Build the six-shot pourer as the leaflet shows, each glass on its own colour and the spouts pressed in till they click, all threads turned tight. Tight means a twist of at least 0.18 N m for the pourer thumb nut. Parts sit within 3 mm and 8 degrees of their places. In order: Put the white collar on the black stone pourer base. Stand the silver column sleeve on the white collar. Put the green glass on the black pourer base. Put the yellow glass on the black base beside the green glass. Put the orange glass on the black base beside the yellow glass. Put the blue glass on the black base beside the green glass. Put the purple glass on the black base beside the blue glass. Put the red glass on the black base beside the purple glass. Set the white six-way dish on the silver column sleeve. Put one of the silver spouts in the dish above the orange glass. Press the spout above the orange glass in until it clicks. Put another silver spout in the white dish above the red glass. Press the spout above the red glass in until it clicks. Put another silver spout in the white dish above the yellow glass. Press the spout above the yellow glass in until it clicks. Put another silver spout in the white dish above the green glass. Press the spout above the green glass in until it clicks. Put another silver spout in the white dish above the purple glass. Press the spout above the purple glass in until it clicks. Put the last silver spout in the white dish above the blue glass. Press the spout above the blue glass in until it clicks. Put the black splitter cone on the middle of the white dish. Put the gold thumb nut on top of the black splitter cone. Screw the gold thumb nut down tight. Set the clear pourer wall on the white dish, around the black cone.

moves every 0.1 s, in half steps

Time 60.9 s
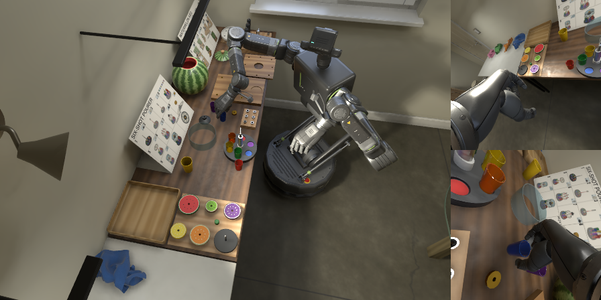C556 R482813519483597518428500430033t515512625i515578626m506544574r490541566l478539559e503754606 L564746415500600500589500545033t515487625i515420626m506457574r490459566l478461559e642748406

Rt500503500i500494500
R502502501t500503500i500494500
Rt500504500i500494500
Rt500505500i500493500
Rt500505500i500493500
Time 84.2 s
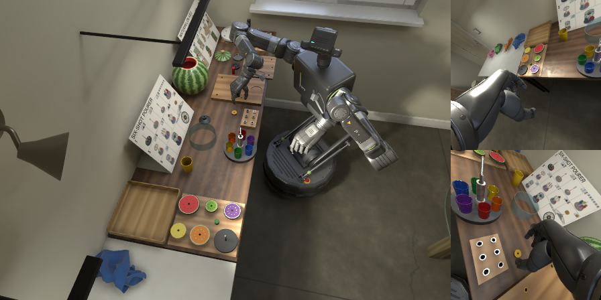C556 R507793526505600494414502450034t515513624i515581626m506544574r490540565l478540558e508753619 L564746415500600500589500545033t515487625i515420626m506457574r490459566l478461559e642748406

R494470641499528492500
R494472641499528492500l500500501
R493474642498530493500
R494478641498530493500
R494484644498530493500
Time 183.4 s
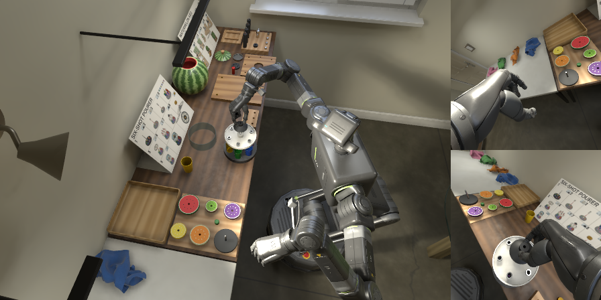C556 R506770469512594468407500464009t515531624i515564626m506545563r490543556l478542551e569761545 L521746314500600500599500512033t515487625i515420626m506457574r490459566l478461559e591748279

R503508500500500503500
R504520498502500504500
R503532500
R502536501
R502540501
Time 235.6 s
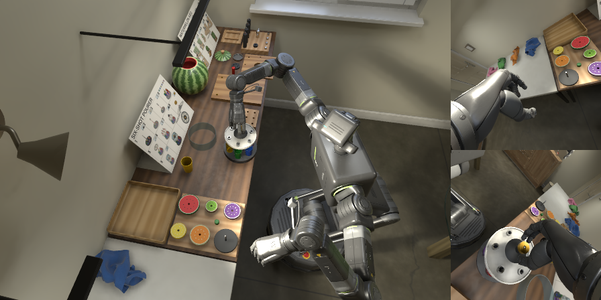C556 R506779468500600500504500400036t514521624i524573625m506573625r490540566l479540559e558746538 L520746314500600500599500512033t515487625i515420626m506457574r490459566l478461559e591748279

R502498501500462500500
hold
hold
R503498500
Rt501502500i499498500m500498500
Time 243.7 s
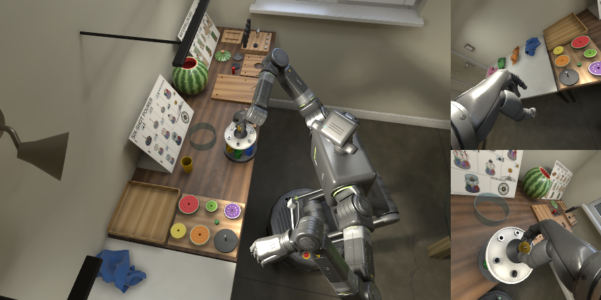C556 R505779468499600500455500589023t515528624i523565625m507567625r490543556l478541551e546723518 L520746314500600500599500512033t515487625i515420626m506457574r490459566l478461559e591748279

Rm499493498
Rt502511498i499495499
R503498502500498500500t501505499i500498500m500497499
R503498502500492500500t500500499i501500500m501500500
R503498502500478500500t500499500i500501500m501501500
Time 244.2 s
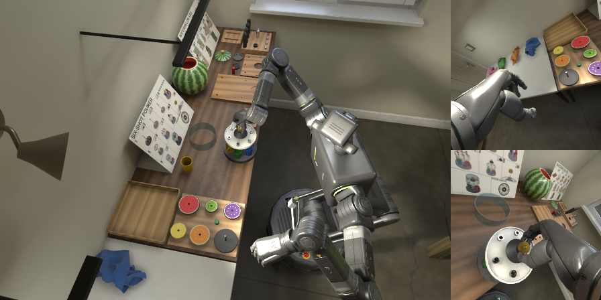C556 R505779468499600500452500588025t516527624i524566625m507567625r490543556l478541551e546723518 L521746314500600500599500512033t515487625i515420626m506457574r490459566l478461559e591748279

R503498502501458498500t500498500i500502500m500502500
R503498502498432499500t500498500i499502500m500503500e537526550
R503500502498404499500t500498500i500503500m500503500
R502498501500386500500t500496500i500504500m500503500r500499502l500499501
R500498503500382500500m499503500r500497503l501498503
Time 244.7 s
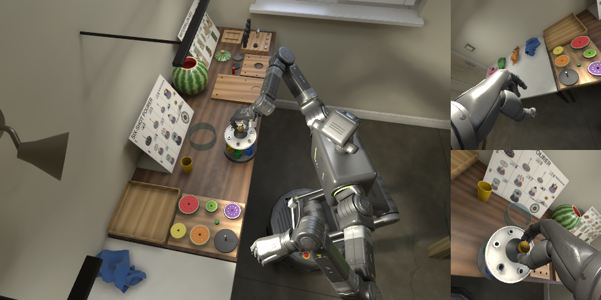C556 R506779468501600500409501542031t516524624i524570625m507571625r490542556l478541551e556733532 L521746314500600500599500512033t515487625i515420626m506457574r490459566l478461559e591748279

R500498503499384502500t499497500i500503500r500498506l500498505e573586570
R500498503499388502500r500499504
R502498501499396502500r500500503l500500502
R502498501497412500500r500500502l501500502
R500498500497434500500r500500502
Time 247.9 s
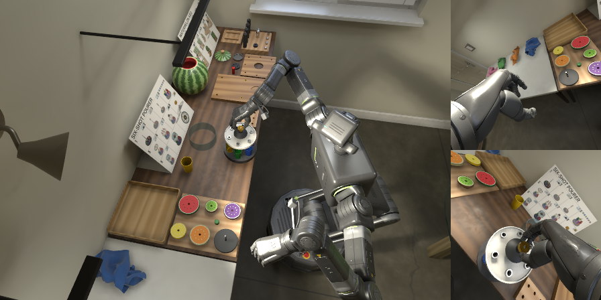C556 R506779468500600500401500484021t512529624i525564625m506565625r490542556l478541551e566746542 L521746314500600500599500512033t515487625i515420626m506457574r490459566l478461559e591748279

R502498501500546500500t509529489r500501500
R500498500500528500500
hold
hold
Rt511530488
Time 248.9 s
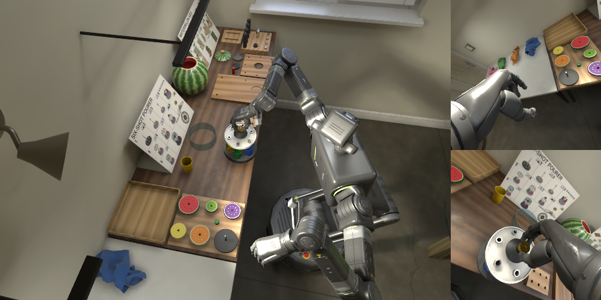C556 R506779468500600500402500521020t513529624i525563625m506565625r490543556l478541551e560738536 L521746314500600500599500512033t515487625i515420626m506457574r490459566l478461559e591748279

R502498501500536500500
R502498501500520500500
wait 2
Rt508523492i497489496m500488495
Rt503508498i499496499m500496499
Rt500499500i500501500m500501500
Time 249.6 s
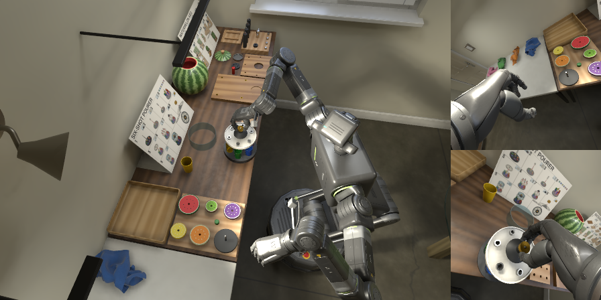C556 R506779468500600500407500536021t513529624i525563625m506566625r490543556l478541551e557735533 L521746314500600500599500512033t515487625i515420626m506457574r490459566l478461559e591748279

Rt500499500
Rt501499500i500502500m500502500
Rt501498500i500502500m500502500
Rt501494500i500506500m500505500r500499501l500499501
Rt502493500i499508500m500505500r500500503l500499504
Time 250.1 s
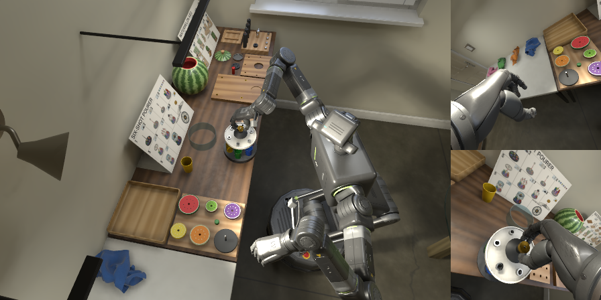C556 R506779468500600500407500536031t513523624i525569625m506571625r490542557l478541552e557734533 L521746314500600500599500512033t515487625i515420626m506457574r490459566l478461559e591748279

Rt502496500i499506500m500503500r500500504l500499503
Ri499502500r500499503l501498504
R502496501r500497504l501498503
R502486501r500498504l501499503
R502476501r500498503
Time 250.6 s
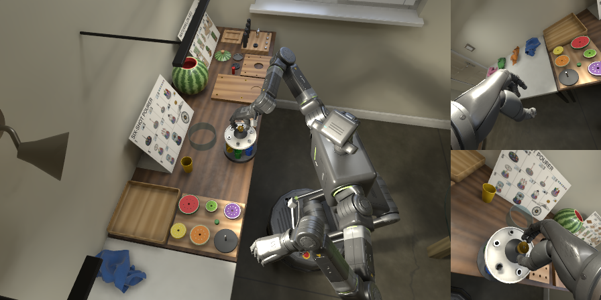C556 R506779468500600500407500536037t515521624i524573625m506573625r490540563l479538557e557734533 L521746314500600500599500512033t515487625i515420626m506457574r490459566l478461559e591748279

R502470501r500500502l500500502
R502470501r500500502
R502480501
R502490501
Rr500500501
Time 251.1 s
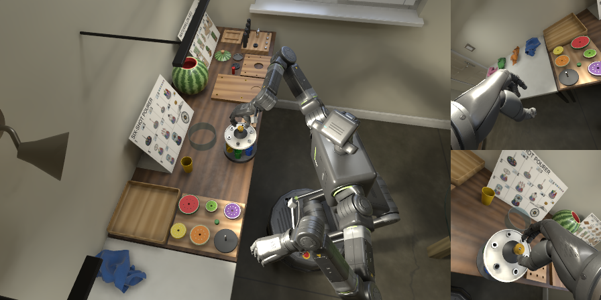C556 R506773468500600500407500536037t515521624i524573625m506573625r490540565l479538559e558733533 L521746314500600500599500512033t515487625i515420626m506457574r490459566l478461559e591748279

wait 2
Rt500499501i500502501m500501500
Rt500492502i499510502m500506501r500499505l501500502
Rt500481502i498518502m500516502r499502527l502497512
Rt500474499i497526499m499525501r497527550l499510538
Rt501476497i498523497m498522500r496560548l494543547
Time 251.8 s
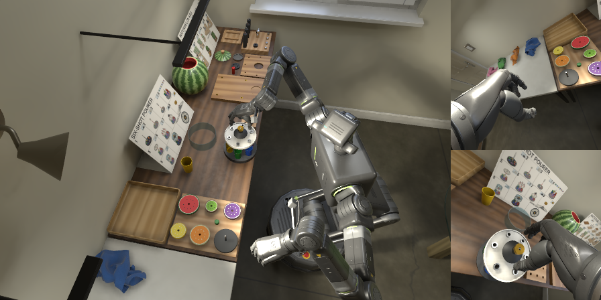C556 R506773468500600500407500536081t515499625i522596627m505593627r488551607l479539587e558733533 L521746314500600500599500512033t515487625i515420626m506457574r490459566l478461559e591748279

Rm498518498r498558527l491563530
Rr500541505l494551506
Rr501514498l499524495
Rr500508499l500510495
Rl500507496
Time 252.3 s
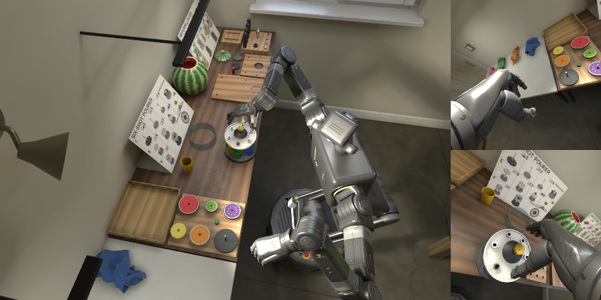C556 R506773468500600500407500536096t515488623i521606624m504606625r487605622l472601604e558733533 L521746314500600500599500512033t515487625i515420626m506457574r490459566l478461559e591748279

Rr500503500
Rl500502499
hold
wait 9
R492488507500496500500t500508501i500497501m500497500r500496500l500498501e508496503
R478476516500488500500t500514501i500491501m500491500r500491500l500494503
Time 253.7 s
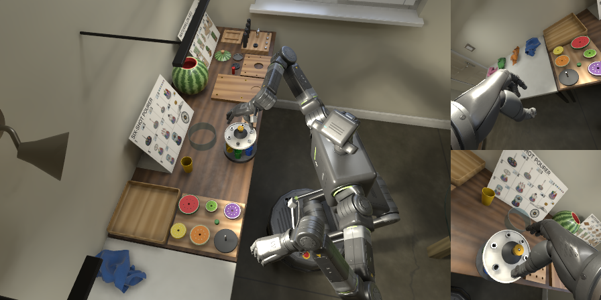C556 R505772469500600500406500535096t516493624i521604625m504604625r487605622l472603603e558732533 L521746314500600500599500512033t515487625i515420626m506457574r490459566l478461559e591748279

R455470533500476500500t499516501i500489501m500488500r500488500l500492504
R433478549500464500500t499513500i500488500m500488500r500489500
R420502560500452500500t500513500i500489500m500488500r500488500l500496502
R416532562499444502500t500514500i500489500m500488500r500488500l501493503
R426566555499444502500t500508500i500489500m500488500r500488500l501488503
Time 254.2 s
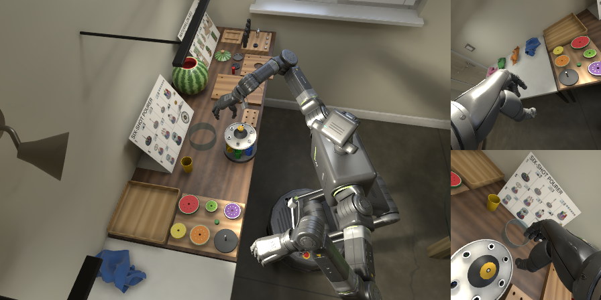C556 R489771480501600500400501502058t515513624i521586626m504586625r487587622l472595607e562742539 L521746314500600500599500512033t515487625i515420626m506457574r490459566l478461559e591748279

R441590545500448503500t500505500i500489500m500488500r500488500l500484502e514552521
R451600538500450503500t500502500i500495500m500495500r500495500l500487500e509544514
R454600535500450503500t500502500i500495500m500495500r500495500l500497500e500536507
R460592530499456502500t500502500i500497500l500497500e493528502
R468578523499466502500m500499500l500498500e488520499
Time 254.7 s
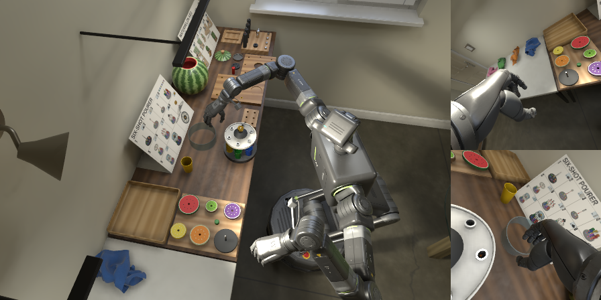C556 R474797490501600500410501457041t515519624i521575626m504575625r487575622l472578609e562752541 L520746314500600500599500512033t515487625i515420626m506457574r490459566l478461559e591748279

R482558514499480502500t501509499i500494499m500497499e491514498
R494540505t500501500i500499500m500499500e496508499
R503520500i500501500
R503506500
hold
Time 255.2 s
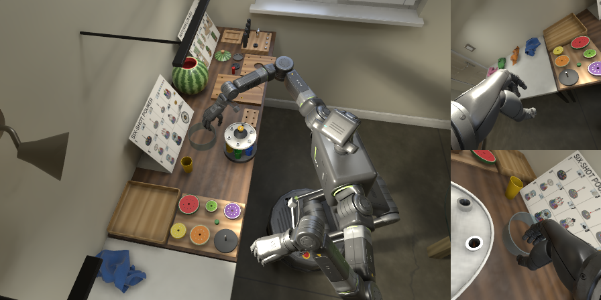C556 R472805491500600500412500452038t515520624i521574625m504574625r487575622l473576609e561754541 L521746314500600500599500512033t515487625i515420626m506457574r490459566l478461559e591748279

hold
R501498498500498500500
hold
R503496500
hold
R503504500t500505500i500495500m500495500r500495500l500495500
R504518501500502500500
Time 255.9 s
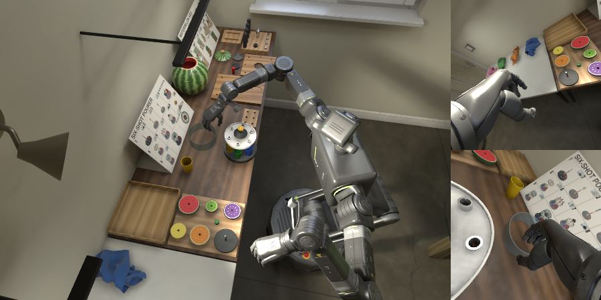C556 R472805491500600500413500451037t515521624i521573625m504573625r487574622l472575609e561754541 L521746314500600500599500512033t515487625i515420626m506457574r490459566l478461559e591748279

R504532501i500495500m500495500r500495500l500495500
R504540501t500504500i500494500m500495500r500494500l500495500
R503540500t500504500i500495500m500495500r500495500l500495500
R502532501i500494500m500495500r500494500l500495500
R502520501t500504500i500494500m500495500r500494500l500495500
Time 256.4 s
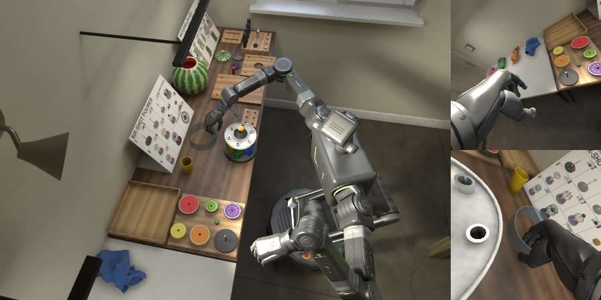C556 R473814491500600500412500452021t515528624i521564626m504564625r487565622l472567609e561756541 L520746314500600500599500512033t515487625i515420626m506457574r490459566l478461559e591748279

Rt500504500i500494500m500495500r500494500l500495500
Rt500504500i500494500m500495500r500494500l500495500
R501496498t500504500i500494500m500495500r500494500l500495500
Rt500504500i500494500m500495500r500494500l500494500
Rt500504500i500494500m500494500r500494500l500494500
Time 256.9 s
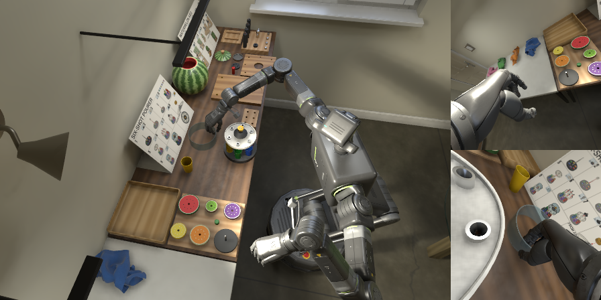C556 R473816491500600500412500452008t515533624i521556626m504557626r487556622l472560609e561757541 L520746314500600500599500512033t515487625i515420626m506457574r490459566l478461559e591748279

Rt500505500m500494500l501494500
Rt499505500i500497499
Rt500505498i499495498m500499499r500495500l501498499
Rt501515494i499490496m500498498l500498499
Rt502524490i498485494m500496497
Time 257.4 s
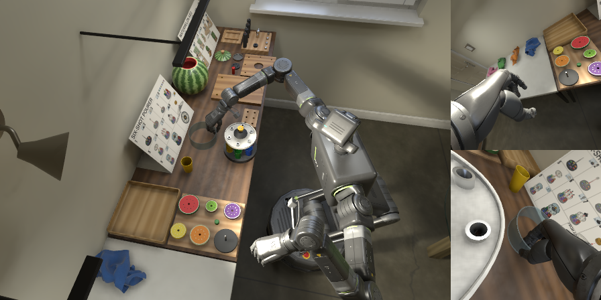C556 R473815491500600500412500452000t515536625i521552626m504551625r487550622l473554609e561757541 L521746314500600500599500512033t515487625i515420626m506457574r490459566l478461559e591748279

Rt503526489i498484493m500495497r501495497
Rt502521492i499486494m500497499
Ri498485494r501495498
Rt499521491r501497499
hold
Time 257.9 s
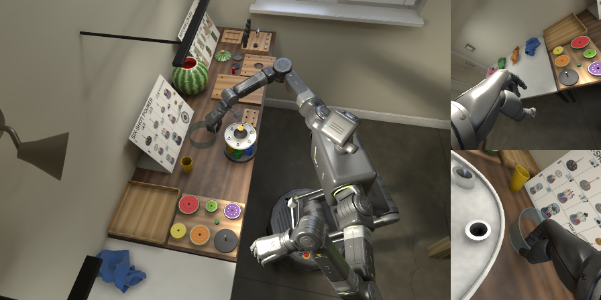C556 R473815491500600500412500452000t515538624i517551626m504549624r487547622l472553609e561757541 L520746314500600500599500512033t515487625i515420626m506457574r490459566l478461559e591748279

hold
hold
R503496500
hold
Ri503484494
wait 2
R502490501
R503480500
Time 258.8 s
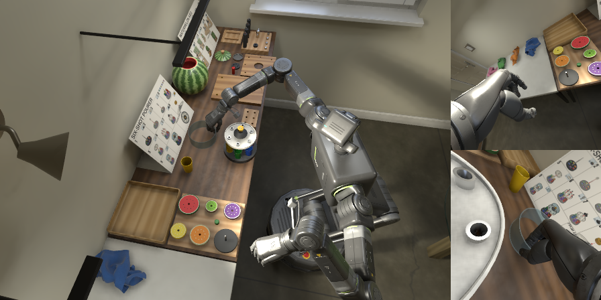C556 R473815491500600500412500452000t515537624i517550625m504548624r488547622l472553609e561757541 L520746314500600500599500512033t515487625i515420626m506457574r490459566l478461559e591748279

R503470500
R503462500
R506450499500496503500
R511436498498492506500t501523491r500498499e515490506
R522410497496482509500t502525489i502483492m501497498e526490509 Le497504500
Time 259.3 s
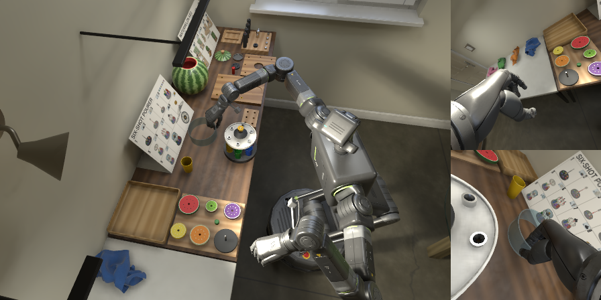C556 R473805491499600500414499450000t515537624i517550625m504548624r488548622l472553609e563755542 L520746314500600500599500512033t515487625i515420626m506457574r490459566l478461559e591748279

R532386494493476512500t502528487i502481491r500497498e527494510
R540372493493470512500t502529486e527498510
R542362491492468514500i498483493m500496498l500499500e522492507
R546360492491466516500e518484503
R553368490491464516500
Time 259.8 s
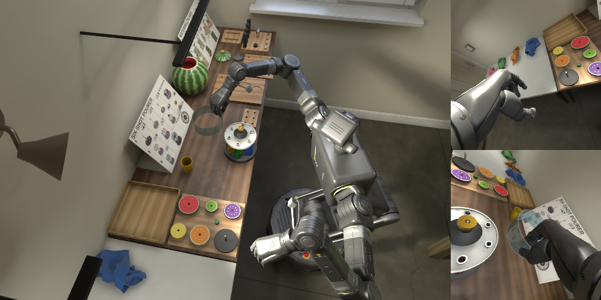C556 R482774489488599492429486431000t517538624i523551626m504548624r487548622l473553609e569753544 L520746314500600500599500512033t515487625i515420626m506457574r490459566l478461559e591749279

R580398483489464514500i496485493l499498500
R610442477488464513500
R626492475488464513500i495487494m500497498
R624528476487466510500t497530486i493490496l498497499
R597550481490472507500i494488495
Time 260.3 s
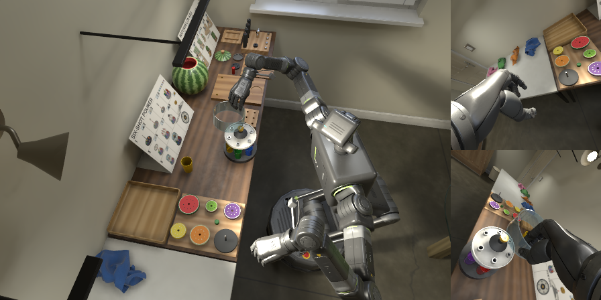C556 R507763484481596478456471415000t518538623i523552626m504548623r487548622l473552609e582763548 L521746314500600500599500512033t515487625i515420626m506457574r490459566l478461559e591749279

R568554486491480506500t498527487i497481491l500498499
R539554492493488502500t499526488i498478490m501496498
R519550494
R507544498e517522498
R501538498
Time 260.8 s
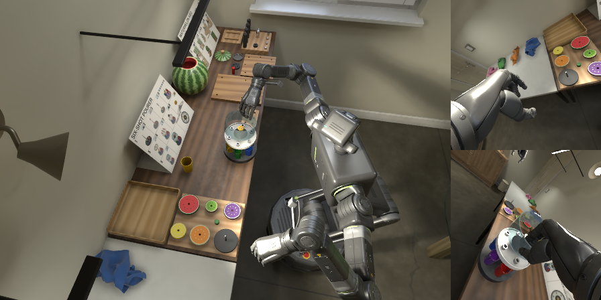C556 R517775481481594472465466412000t517538624i521552626m504548623r487547621l473551609e593772549 L521746314500600500599500512033t515487625i515420626m506457574r490459566l478461559e591749279

R500522500500498500500t498527487i498480491r501497499
hold
hold
hold
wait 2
R500500500
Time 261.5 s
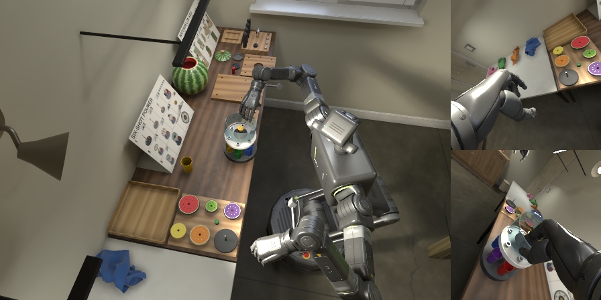C556 R517779481481594471466467412000t517538624i521552626m504548623r487547622l473551609e594774549 L521746314500600500599500512033t515487625i515420626m506457574r490459566l478461559e591749279

hold
hold
Rt497527488l499499500
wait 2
R501500498
R503504500502500501500t497527487l501498500
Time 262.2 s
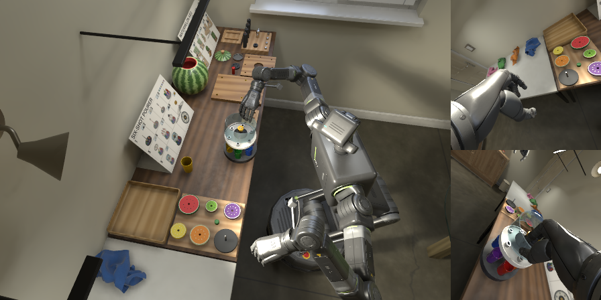C556 R517779481481594472466467412000t517538624i521552626m504548623r487547622l472551609e594774549 L521746314500600500599500512033t515487625i515420626m506457574r490459566l478461559e591749279

R504506501504502501500
R506508502507502500500
R506508502507500500500
R504510501
R502510501
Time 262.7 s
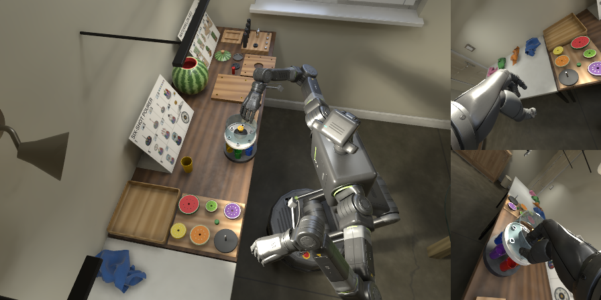C556 R518782482481595476466471411000t517538624i521552626m504548623r487547622l472550610e595774549 L521746314500600500599500512033t515487625i515420626m506457574r490459566l478461559e591749279

R500510500t496526487l500498499
R502508501
R505506504
R506502505501500498500
R502500501506500495500
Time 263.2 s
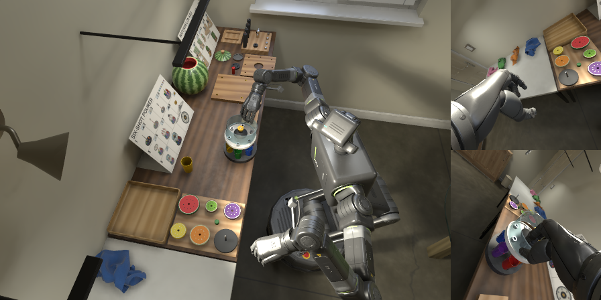C556 R519784483482595477465472411000t516538624i521552626m504548623r487547621l472550609e596775549 L521746314500600500599500512033t515487625i515420626m506457574r490459566l478461559e591749279

R497498498512500491500
R495498494514500488500
R495498494511500488500
R495498494510500490500
R495498494508500493500t495526488l502498499
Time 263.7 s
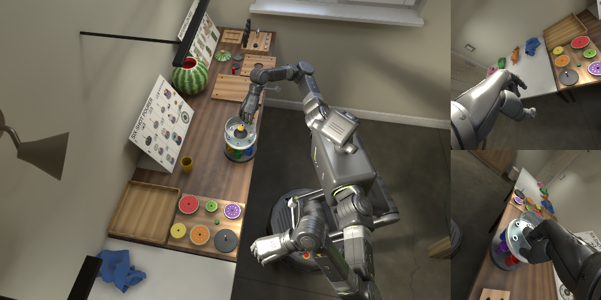C556 R518784481491599487463484408000t516538624i521552626m504548623r487547621l472550609e589769549 L521746314500600500599500512033t515487625i515420626m506457574r490459566l478461559e591749279

R495498494506500495500
R496498495
hold
hold
Rt496517493i499488495m500498499r500499500l500499500
R501496498t499503499i500498499m500499500r500499500l500499500
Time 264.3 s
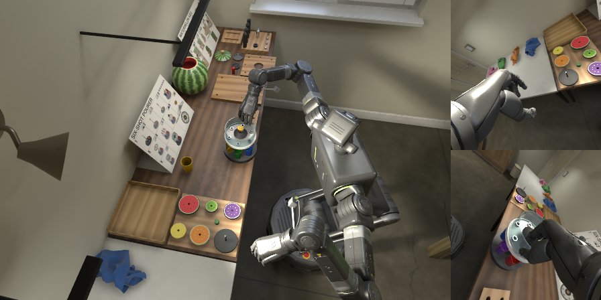C556 R517784481493599489463487408000t516538624i520552626m504548623r487547622l473550609e587767549 L521746314500600500599500512033t515487625i515420626m506457574r490459566l478461559e591749279

R501494498t500499500i500501500m500501500r500501500l500501500
Rt500499500i500501500m500502500r500502500l500502500
R500496500t499498500i500502500m500503500r500503500
R500492500t499498500i500502500m500503500r500503500l500503500
R500478500t499493500i500510500m500510501r500507500l500509500
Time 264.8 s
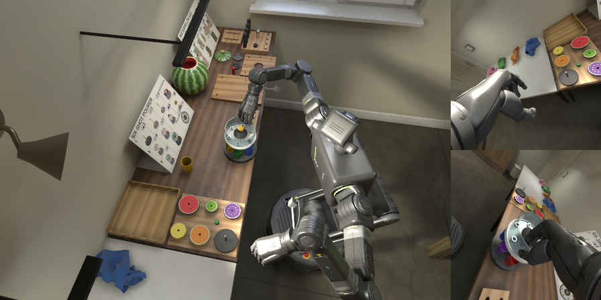C556 R517783481492599489463487408004t516533624i520555626m504551624r487550622l472553609e587767549 L521746314500600500599500512033t515487625i515420626m506457574r490459566l478461559e591749279

R501460498t499487500i500514500m500511501r500516500l500514500
R506446499t499484500i500517499m500515501r500522501l500519500
R516438499t500483500i500516499m500516501r500521500l500516501
R536430499t500490500i500512500m500514501r501512500l500513500
R560422497t500496500m500512500r500509499l500510500
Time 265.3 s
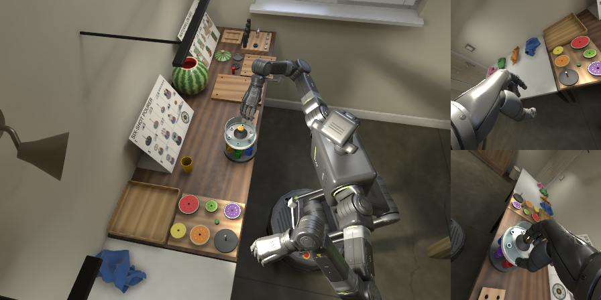C556 R522768481492599489463486408047t515513624i520578626m504574625r487576622l472577610e584764549 L521746314500600500599500512033t515487625i515420626m506457574r490459566l478461559e591749279

R585420497m500507500
R601424496t500501500r500503500
R608446496
R605472497
R585492497
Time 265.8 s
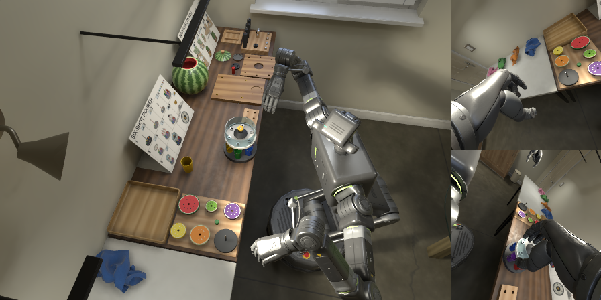C556 R546755480491599489463486408050t515514624i520579626m504579625r487580622l472582610e588766549 L521746314500600500599500512033t515487625i515420626m506457574r490459566l478461559e591749279

R560498497
R528500499
R508500499
hold
hold
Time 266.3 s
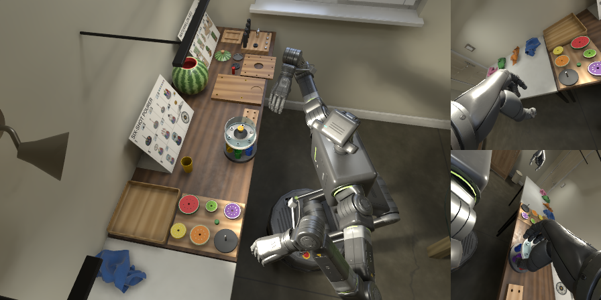C556 R552755479492599489463487408050t515514624i520579626m504579625r488580622l472582610e590769549 L521746314500600500599500512033t515487625i515420626m506457574r490459566l478461559e591749279

hold
hold
hold
hold
hold
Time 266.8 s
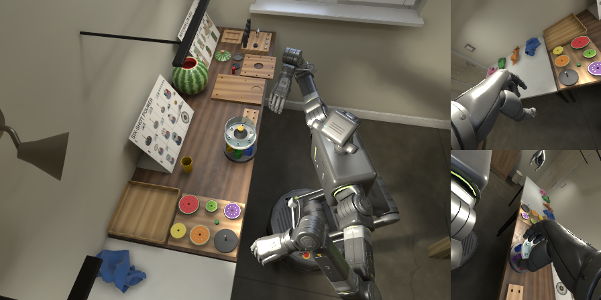C556 R552755479492599489463487408050t515514624i520579626m504579625r488580622l472582610e590769549 L521746314500600500599500512033t515487625i515420626m506457574r490459566l478461559e591749279

hold
hold
hold
hold
hold
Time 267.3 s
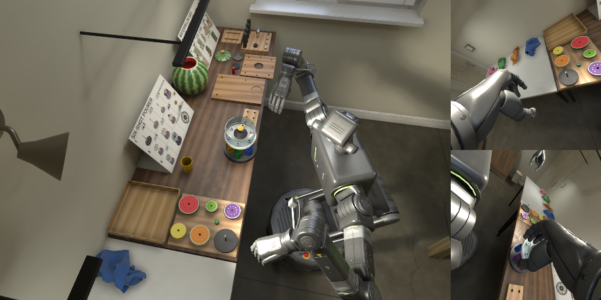C556 R552755479492599489463487408050t515514624i520579626m504579625r488580622l472582610e590769549 L521746314500600500599500512033t515487625i515420626m506457574r490459566l478461559e591749279

done
